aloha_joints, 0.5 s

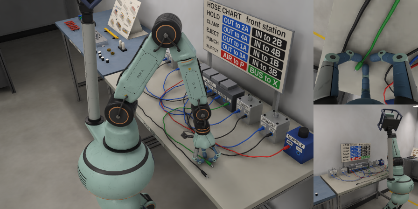R joints 35 21 140 -10 9 -30, 248 -217 2, 3 -13 -99, 100 9 1, 22, tips 0 -18 133, 16 10 133, -17 9 133. Torso joints 291. Base. Camera -381 -1052 1004, 37 74 -56, 87 -48 -7
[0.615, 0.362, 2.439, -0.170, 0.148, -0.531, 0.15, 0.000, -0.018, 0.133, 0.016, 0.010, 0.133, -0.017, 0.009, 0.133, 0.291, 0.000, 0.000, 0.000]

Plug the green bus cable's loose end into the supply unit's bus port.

[0.615, 0.366, 2.446, -0.237, 0.138, -0.474, 0.00, 0.000, -0.010, 0.133, 0.009, 0.005, 0.133, -0.007, 0.004, 0.133, 0.291, 0.000, 0.000, 0.000]
